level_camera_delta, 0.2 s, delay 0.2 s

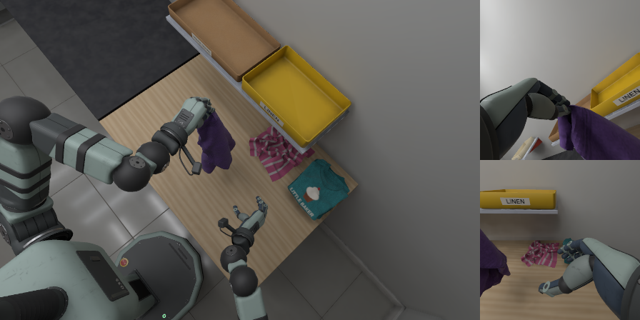R 72 870 149, -24 67 70, 94 -1 33, 65, tips 12 1 104, 18 78 106, 3 78 105, -11 79 102. L -44 629 347, 37 74 55, -36 67 -65, 0, tips 12 -32 106, 18 -43 106, 4 -42 106, -10 -39 102. Base. Camera 1963, 5 95 32, 100 -6 0

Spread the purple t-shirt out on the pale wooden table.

R499501506502504502501t500501500i500500500m500500500r500500500 L500499500501495500501t506465481i497522489m500511494r500500500 B500500500
